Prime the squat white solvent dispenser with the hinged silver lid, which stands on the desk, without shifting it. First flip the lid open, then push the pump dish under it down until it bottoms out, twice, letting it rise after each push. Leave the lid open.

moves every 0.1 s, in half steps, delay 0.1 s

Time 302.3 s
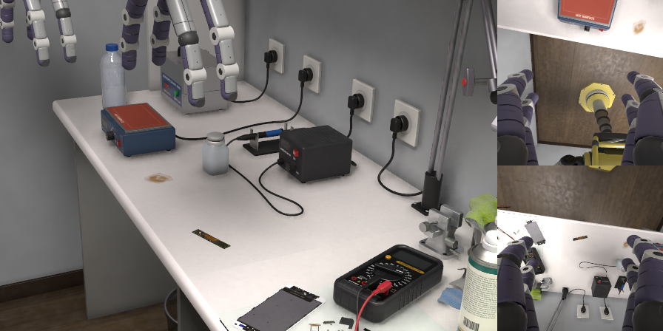C523 R466591544500600500443500582202t529383735i529616735m471616735r471384735e407539448 L378607651500600500557500418201t529617735i529383735m471383735r471617735e263545659

hold
Rt500512505i500494503m500494503r500506503
Rt500558516i500470511m500470511r500530511
Rt500609511i500435516m500435516r500565516
Rt500644484i500420513m500420513r500580513
Rt500623462i500427504m500427504r500573504
Rt500571466i500455499m500455499r500545499
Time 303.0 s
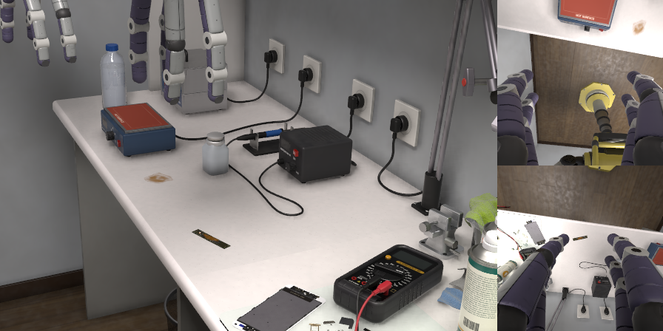C523 R466591544500600500443500582049t529488748i529563750m471563750r471437750e407539447 L378607651500600500557500418201t529617735i529383735m471383735r471617735e263545659

Rt500531480i500488499m500486499r500514499
Rt498526481i500475497m500498499r500502499
Rt492509492i500457482m500493487r500507487
Rt480485500i500461457m500488459r500512459
Rt476472502i500467432m500497432r500503432
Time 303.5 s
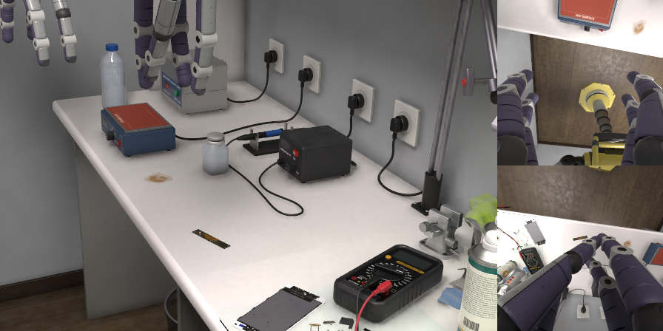C523 R466591544500600500443500582000t527533732i529546749m471515743r471485743e407539447 L378607651500600500557500418201t529617735i529383735m471383735r471617735e263545659

Rt476463505i500476432m500506439r500494439
Rt490478501i500486453m500507461r500493461
Rt495489500i500507489m500504490r500496490
Rt498499499i500503495m500503496r500497496
Rt499501500i500502496
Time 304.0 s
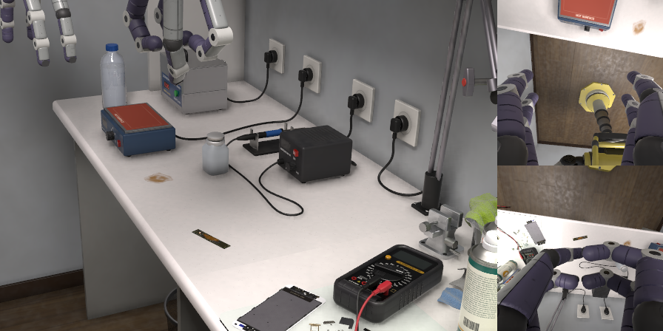C523 R466591544500600500443500582000t501498733i529517678m471517676r471483676e407539447 L378607651500600500557500418201t529617735i529383735m471383735r471617735e263545659

R502504516503498497500m500501497r500499497
R502508541506494494500
R503518572508490489500t501501500i500499499e507516521
R503528598514488483500e512518525
R505538610517486480500t500501500
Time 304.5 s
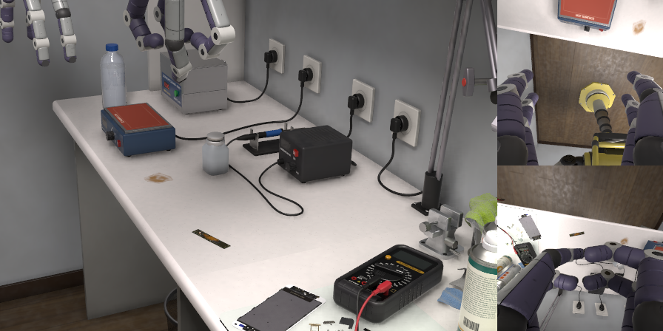C523 R467593555505600505439499579000t500500733i529519674m471518673r471482673e408541452 L378607651500600500557500418201t529617735i529383735m471383735r471617735e263545659

R505540613517484477500t499500501i500499499
R503546615517484477500
R505552613518484476500
R506556609519486477500
R504560607518484476500
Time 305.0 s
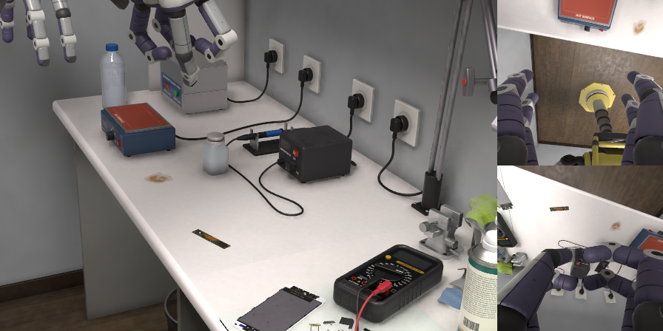C523 R469605584521596518429503571000t500500734i529518673m471518673r471482673e407545462 L378607651500600500557500418201t529617735i529383735m471383735r471617735e263545659

R504560605518484476500
R504566605517484474500
R504570599517486474500
R503574598517486474500e492508528
R503572589517486474500
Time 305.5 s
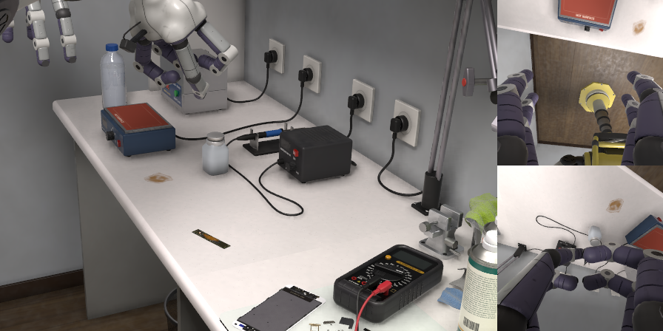C523 R471619608535589530423509563000t500500734i529518673m471518673r471482673e407549470 L378607651500600500557500418201t529617735i529383735m471383735r471617735e263545659

R501566576515486473500e503514517
R502558558514488477500e514520508
R501544542510490484500e510516507
R500524525508494491500
hold
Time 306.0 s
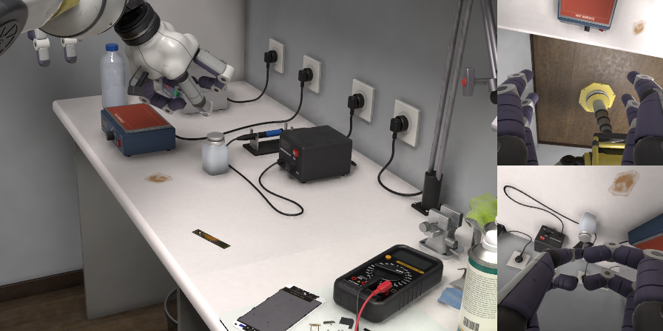C523 R472635626547578541420519557000t500500734i529518673m471518673r471482673e407554478 L378607651500600500557500418201t529617735i529383735m471383735r471617735e263545659

hold
hold
R500504497
R497528489e513506490
R495554479e532520481
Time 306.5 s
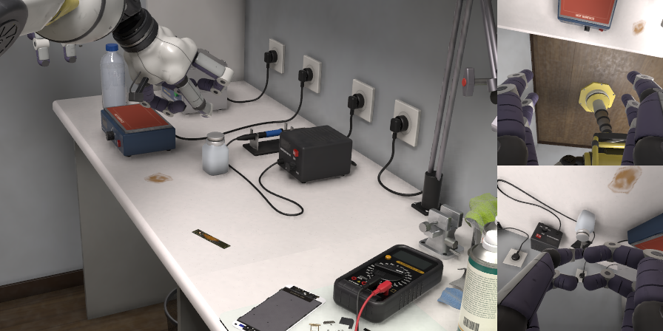C523 R472636628548576544419519556000t500500734i529518673m471518673r471482673e408554477 L378607651500600500557500418201t529617735i529383735m471383735r471617735e263545659

R494566480
R497558489
R499542499
R503532506499500501500
R506520508
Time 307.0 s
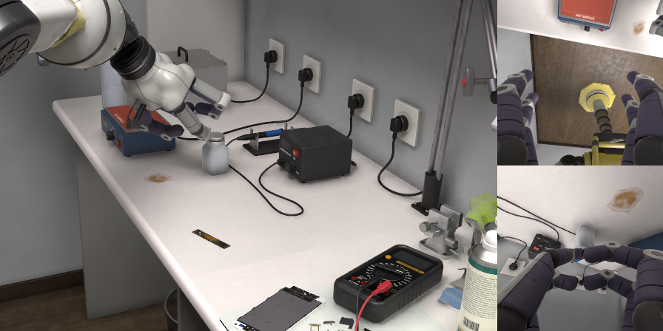C523 R471650625548576544419519556000t500500734i529518673m471518673r471482673e412558475 L378607651500600500557500418201t529617735i529383735m471383735r471617735e263545659

R506506508
R504494504
R504492504
R504492504
R503490506
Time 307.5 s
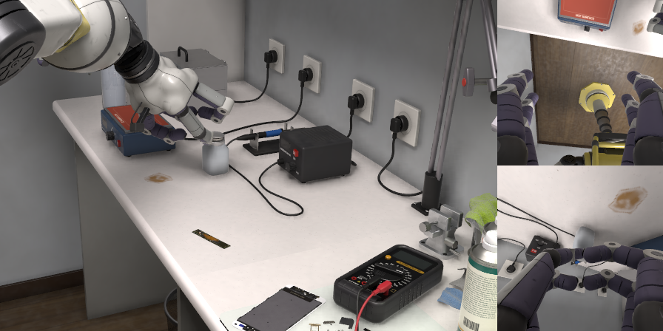C523 R473651626548576543419519556000t500500734i529518673m471518673r471482673e412559477 L378607651500600500557500418201t529617735i529383735m471383735r471617735e263545659

R503484503
R504480504
R509478506
R511480508
R513484513
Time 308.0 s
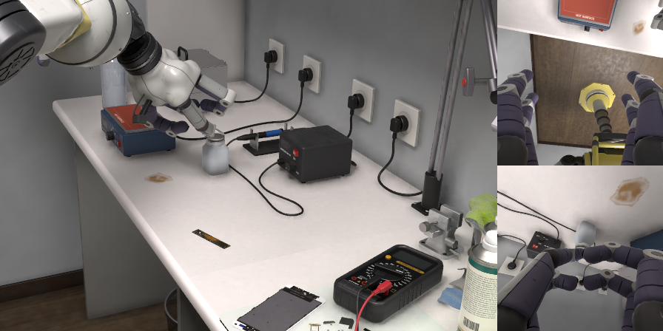C523 R474646627548576543419519556000t500500734i529518673m471518673r471482673e413560477 L378607651500600500557500418201t529617735i529383735m471383735r471617735e263545659

R513486515
R510490518
R509492520
R509496520
R507502515
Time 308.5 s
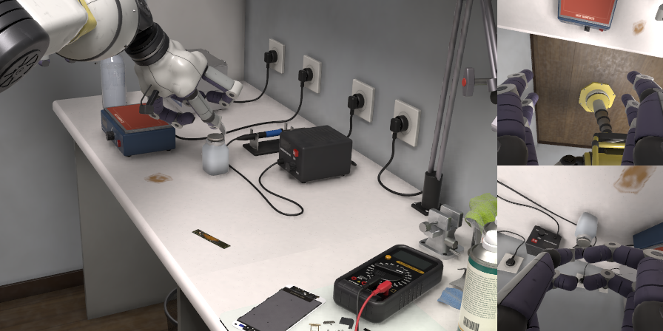C523 R477643631547577543419519556000t500500734i529518673m471518673r471482673e412563481 L378607651500600500557500418201t529617735i529383735m471383735r471617735e263545659

R500504506
R489504497
hold
hold
R501504499
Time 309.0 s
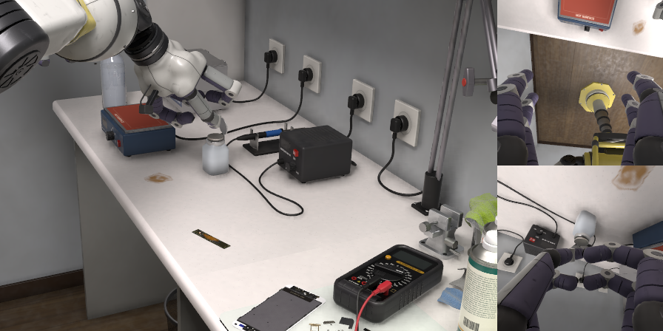C523 R476643633548576543419519556000t500500734i529518673m471518673r471482673e412563482 L378607651500600500557500418201t529617735i529383735m471383735r471617735e263545659

hold
R500502500
R500510503
R501524504
R501530504
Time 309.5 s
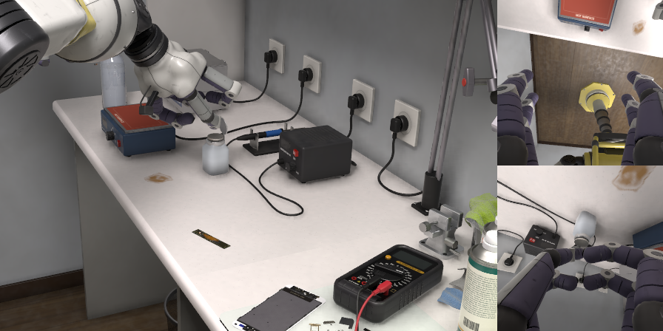C523 R476644633548576543419519556000t500500734i529518673m471518673r471482673e412563482 L378607651500600500557500418201t529617735i529383735m471383735r471617735e263545659

R501528501
R500524500
R499530499t501499501
R500532500
hold
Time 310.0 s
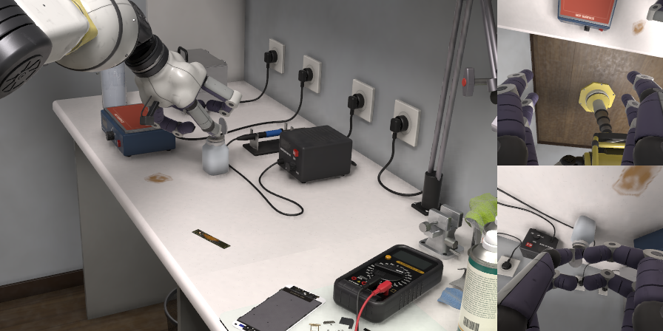C523 R476649633549575544420519556000t499501734i529518673m471518673r471482673e413565482 L378607651500600500557500418201t529617735i529383735m471383735r471617735e263545659

hold
R500512500
R500500500
R501490501
R500486500t502500501
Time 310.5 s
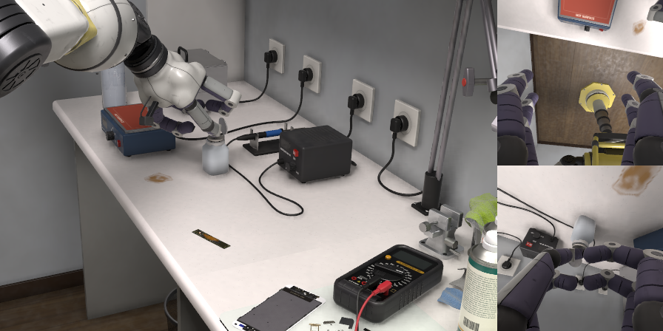C523 R476649633549575544419519556000t499500734i529518673m471518673r471482673e413564482 L378607651500600500557500418201t529617735i529383735m471383735r471617735e263545659

R500488500
R500492500t499500500
R500508500t499500500
R500524500
R500532500
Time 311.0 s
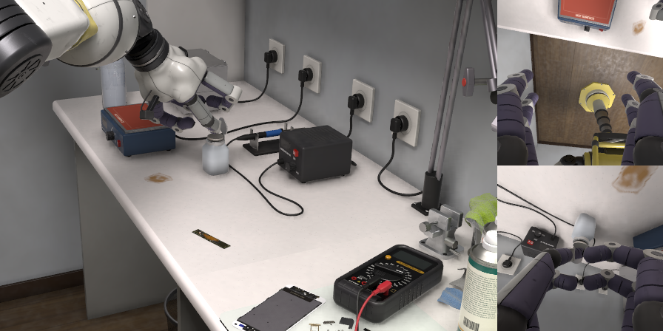C523 R476648633548576543419519556000t500500735i529518673m471518673r471482673e413565483 L378607651500600500557500418201t529617735i529383735m471383735r471617735e263545659

R500530500t501500500
R501530501
hold
hold
Rt501500501
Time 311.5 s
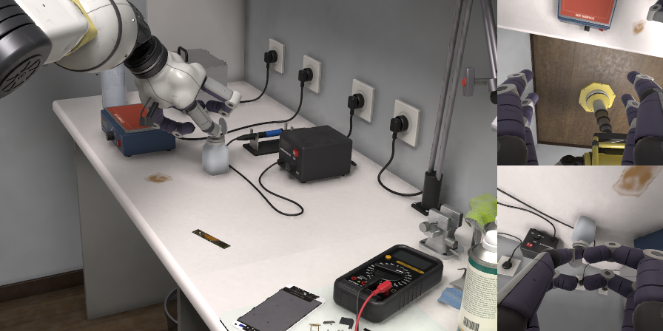C523 R476649633549575544420519556000t499500734i529518673m471518673r471482673e413565482 L378607651500600500557500418201t529617735i529383735m471383735r471617735e263545659

hold
R500514503t502500501
R500502503e496502507
R501490501
R500482500
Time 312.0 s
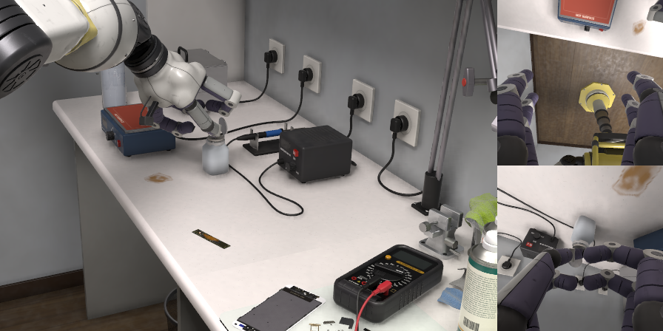C523 R476648633548576544419519556000t500500735i529518673m471518673r471482673e412564482 L378607651500600500557500418201t529617735i529383735m471383735r471617735e263545659

R499466496
R491448489t499500500
R483430475
R474424461
R467422448
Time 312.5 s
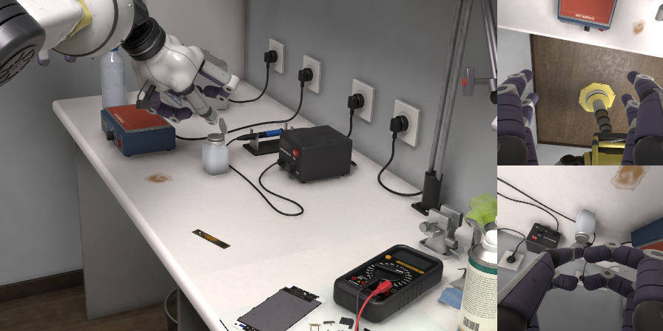C523 R474639631548576544419519556000t501500735i529518673m471518673r471482673e411560479 L378607651500600500557500418201t529617735i529383735m471383735r471617735e263545659

R460426441
R462440444
R470458457
R484482476e491482480
Re494494497
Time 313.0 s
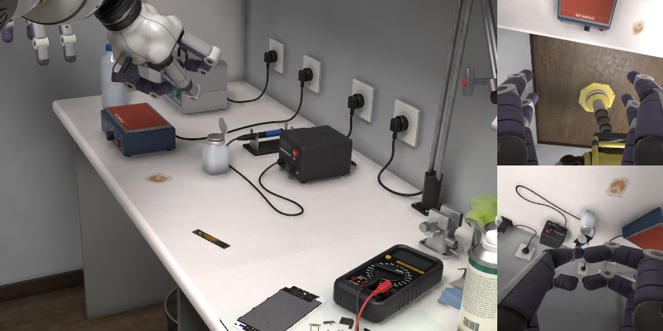C523 R466622618549575544419519556000t500500735i529518673m471518673r471482673e408547464 L378607651500600500557500418201t529617735i529383735m471383735r471617735e263545659

hold
hold
hold
hold
Rt501494502i500501506m500501506r500499506
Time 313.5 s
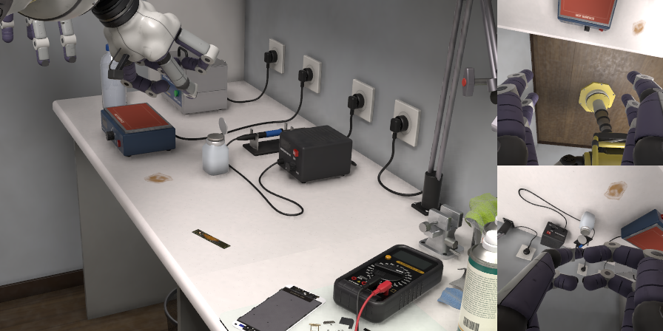C523 R465621617548576543419519556000t500500735i529518673m471518673r471482673e407546464 L378607651500600500557500418201t529617735i529383735m471383735r471617735e263545659

Rt508466510i500515534m500515533r500485533
Rt517428510i500552558m500552558r500448558
Rt524403500i500578554m500578554r500422554
Rt518421491i500576529m500576529r500424529
Rt512455490i500546506
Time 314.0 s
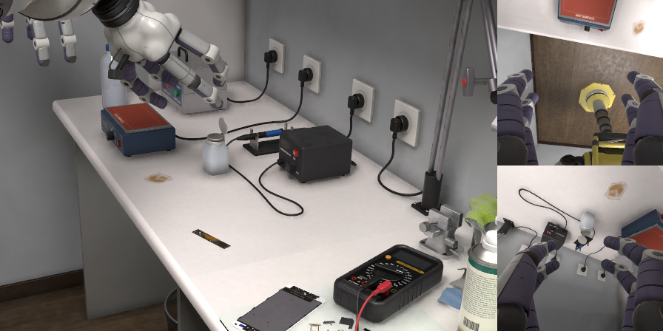C523 R465621617548576543419519556163t523403741i529591737m471591737r471409737e407546464 L378607651500600500557500418201t529617735i529383735m471383735r471617735e263545659

Rt506481493i500526497m500526497r500474497
Ri500512498r500488498
Rt502496498
hold
Rm500501500
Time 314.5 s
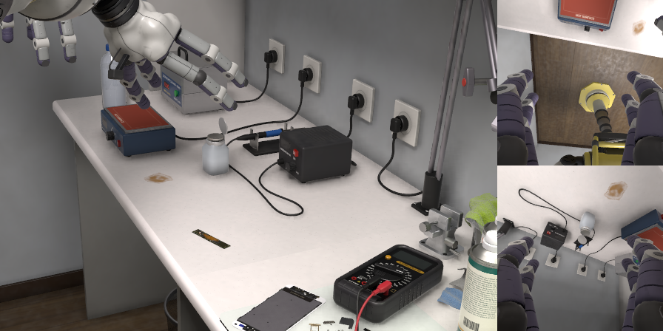C523 R465621617548576543419519556202t530383734i529617735m471616734r471383735e407546464 L378607651500600500557500418201t529617735i529383735m471383735r471617735e263545659

hold
hold
hold
hold
hold
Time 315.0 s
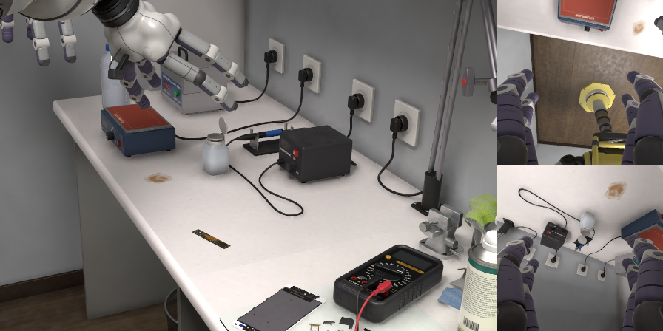C523 R465621617548576543419519556202t530383734i529617735m471617734r471383735e407546464 L378607651500600500557500418201t529617735i529383735m471383735r471617735e263545659

hold
hold
hold
hold
hold
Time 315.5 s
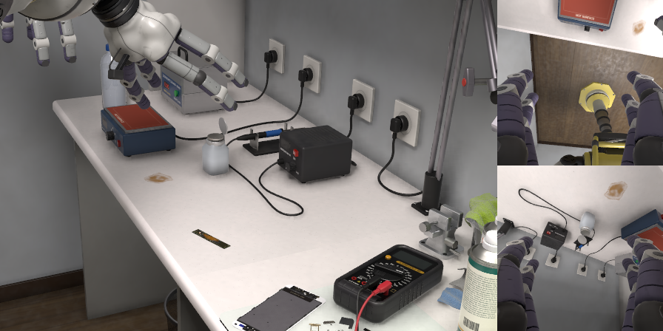C523 R465621617548576543419519556202t530383734i529617735m471617734r471383735e407546464 L378607651500600500557500418201t529617735i529383735m471383735r471617735e263545659

done
